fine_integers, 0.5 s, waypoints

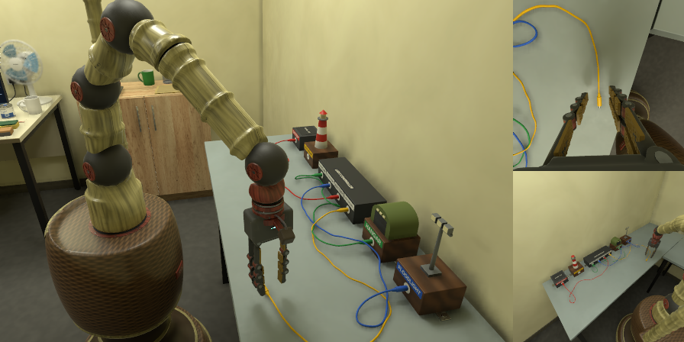R 522 -263 864, 3 -2 -100, -83 -55 -1, 44. Base. Camera 585 -881 1452, -13 88 -46, 99 14 -1
52190,-26288,86413,27674,-14844,499,4442,0,0,0

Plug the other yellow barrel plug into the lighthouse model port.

51614,-26225,84656,27743,-14700,255,4442,-2,-2,0
